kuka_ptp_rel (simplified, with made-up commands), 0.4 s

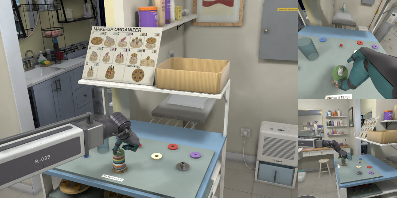R joints 16 86 52 24 -55 5, 673 -74 118, 2 46 -89, 94 -31 -14, 37, tips 15 8 122, 15 86 123, 6 36 86, -8 31 77, -18 32 68. Torso joints 697. Base. Camera -277 -718 775, 83 44 -35, 46 -89 -4

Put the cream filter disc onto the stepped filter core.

PTP_REL {A1 2.28, A2 -1.56, A3 62.0, A4 2.06, A5 3.16, A6 -4.95}
GRIP(37.1)
SET_little({little_x -0.2, little_y 0.9, little_z 1.3})
